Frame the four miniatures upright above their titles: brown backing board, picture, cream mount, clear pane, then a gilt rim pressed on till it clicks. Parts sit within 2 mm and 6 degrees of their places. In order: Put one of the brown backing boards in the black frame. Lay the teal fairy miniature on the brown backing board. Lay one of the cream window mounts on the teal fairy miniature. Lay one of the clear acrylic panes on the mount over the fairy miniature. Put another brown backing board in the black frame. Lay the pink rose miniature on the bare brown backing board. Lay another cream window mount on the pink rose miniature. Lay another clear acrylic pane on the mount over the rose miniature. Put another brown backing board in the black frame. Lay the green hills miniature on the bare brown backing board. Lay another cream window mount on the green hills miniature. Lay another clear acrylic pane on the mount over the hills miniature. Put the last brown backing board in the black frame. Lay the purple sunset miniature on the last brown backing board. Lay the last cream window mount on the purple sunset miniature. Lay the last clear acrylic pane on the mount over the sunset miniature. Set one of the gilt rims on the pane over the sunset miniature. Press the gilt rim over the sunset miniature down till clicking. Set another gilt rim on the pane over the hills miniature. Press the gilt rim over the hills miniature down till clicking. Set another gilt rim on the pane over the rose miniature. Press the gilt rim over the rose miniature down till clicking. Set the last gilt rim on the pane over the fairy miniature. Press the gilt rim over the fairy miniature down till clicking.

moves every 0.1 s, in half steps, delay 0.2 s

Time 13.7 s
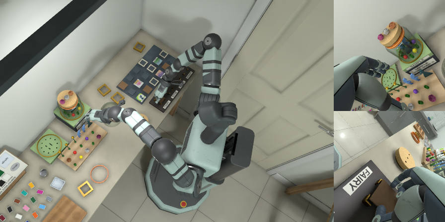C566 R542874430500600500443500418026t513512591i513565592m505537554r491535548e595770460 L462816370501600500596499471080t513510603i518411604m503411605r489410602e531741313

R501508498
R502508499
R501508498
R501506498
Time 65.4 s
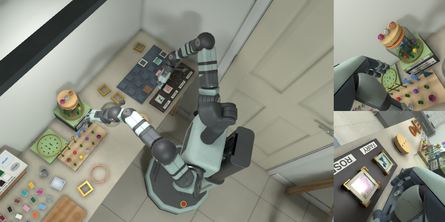C566 R542871456500600500443500418036t513506594i513572595m505537562r492534555e583764455 L462816370501600500596499471080t513510603i518411604m503411605r489410602e531742313

R415498550
R422500546501498502500
R441506534
R468514520500500500500
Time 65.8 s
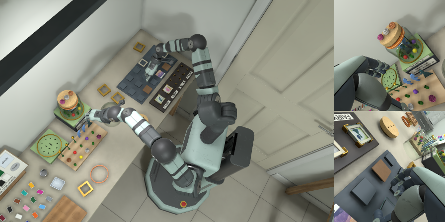C566 R524871467500600500443500418036t513506594i513572595m505537562r492534555e576774459 L462816370501600500596499471080t513510603i518411604m503411605r489410602e531741313

R490514507
R498506501
R501500498501500502500
hold
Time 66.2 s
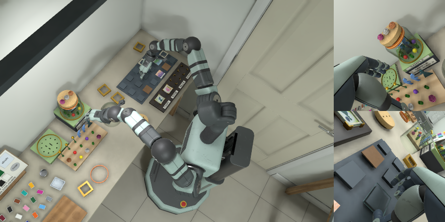C566 R519873471501600500443500418036t513506594i513572595m505537562r492534555e573779460 L462816370501600499596499471080t513510603i518411604m503411605r489410602e531741313

hold
R501508498
R501516498
R502520499
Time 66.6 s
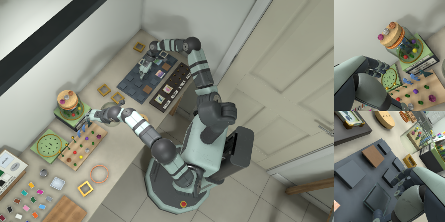C566 R519874470500600500443500418036t513506594i513572595m505537562r492534555e573780460 L462816370501600500596499471080t513510603i518411604m503411605r489410602e531741313

R501520498
R503512497
hold
R501498498
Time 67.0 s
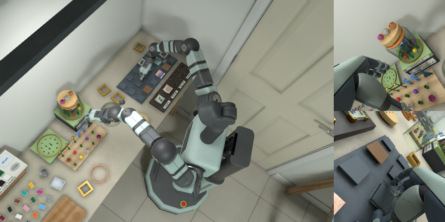C566 R519879471500600500443500418036t513506594i513572595m505537562r492534555e572783461 L462816370501600499596499471080t513510603i518411604m503411605r489410602e531741313

hold
Rt500501499i500498498
Rt500504497i500495497
hold
Rt500504498i500496499
Rt500503499i500496500
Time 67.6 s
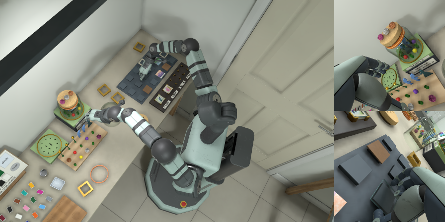C566 R519879471500600500443500418031t513509592i513569592m505537562r492534555e572783461 L462816370501600500596499471080t513510603i518411604m503411605r489410602e531741313

Ri500495500
Rt501505500i501495500
Rt500502499i500498499
Rt500505499i500497499m500500498r500500498
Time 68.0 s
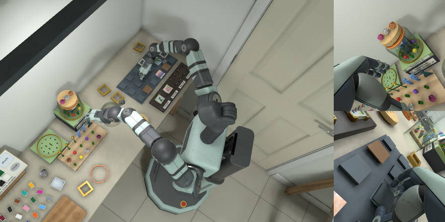C566 R519878471500600500443500418026t513512591i513565592m505537562r492534555e572783461 L462816370501600500596499471080t513510603i518411604m503411605r489410602e531741313

Rm500500497
Ri501495499r500500497
Rm500500497
hold
Rm500500497r500500498
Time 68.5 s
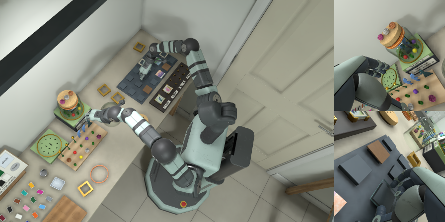C566 R519878471500600500443500418026t513512591i513565592m505537558r492534552e572783461 L462816370501600500596499471080t513510603i518411604m503411605r489410602e531741313

hold
R501496498
R501486498m500500498r500501498
R505472494
R526460482
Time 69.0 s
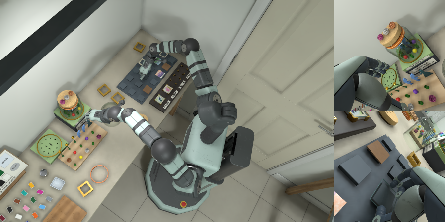C566 R519878471500600500443500418026t513512591i514565592m505537556r492534550e572782461 L462816370501600499596499471080t513510603i518411604m503411605r489410602e531741313

R549458467
R571472452r500501499e544440487
R588488443502502499500
R595496439
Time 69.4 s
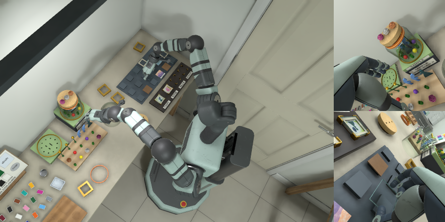C566 R528871465500600500443500418026t513512591i514565592m505537554r492535549e578771458 L462816370501600500596499471080t513510603i518411604m503411605r489410602e531741313

R593498441
R586500444
R577502448
R553510466
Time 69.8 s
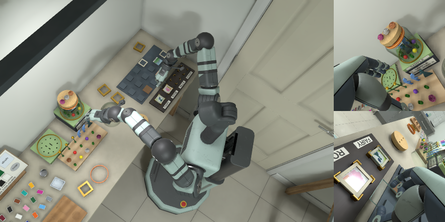C566 R547871453500600501442501418026t513512591i514565592m505537554r492536548e586761454 L462816370501600500596499471080t513510603i518411604m503411605r489410602e531741313

R528514481
R510512493
hold
hold
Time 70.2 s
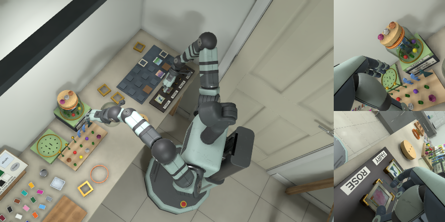C566 R555873448500600501442500418026t513512591i514565592m505537554r492536548e587761454 L462816370501600500596499471080t513510603i518411604m503411605r489410602e531741313

hold
R501500498498500501500
R501504498
R501506498
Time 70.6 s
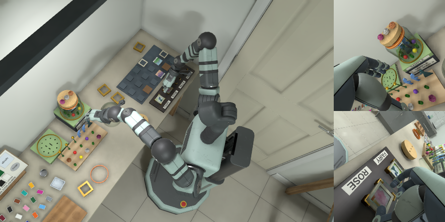C566 R555873448500600500442500418026t513512591i514565592m505537554r492536548e587761454 L462816370501600500596499471080t513510603i518411604m503411605r489410602e531741313

R501506498
R501504498
R501504498
hold
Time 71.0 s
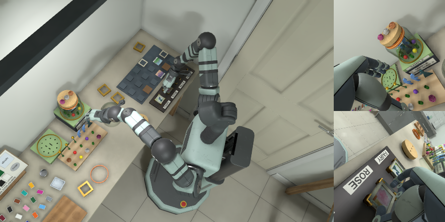C566 R555875448500600500442500418026t513512591i514565592m505537554r492536548e586762455 L462816370501600500596499471080t513510603i518411604m503411605r489410602e531741313

hold
hold
Rt501502499i500498499
Rt501500500i500499500
Rt500499500i500501500
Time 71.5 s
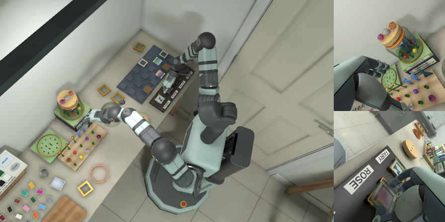C566 R555875448500600500442500418026t513512591i514565592m505537554r492536548e586763455 L462816370501600500596499471080t513510603i518411604m503411605r489410602e531741313

Rt498499500i500501500
Rt499498500i500502500
Rt499495502i499505501m500500504r500499503
Rt500494503i499506503m500500505r500499504
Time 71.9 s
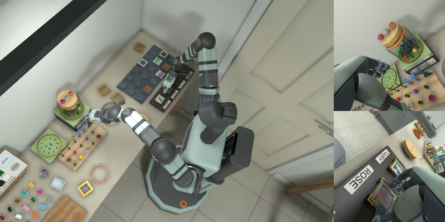C566 R555875448500600500442500418027t512512591i514566592m505537554r492536548e586763455 L462816370501600500596499471080t513510603i518411604m503411605r489410602e531741313

Rt500496503m500500505r500499505
Rm500500504r500499504
Rm500500503r500499503
R499492498
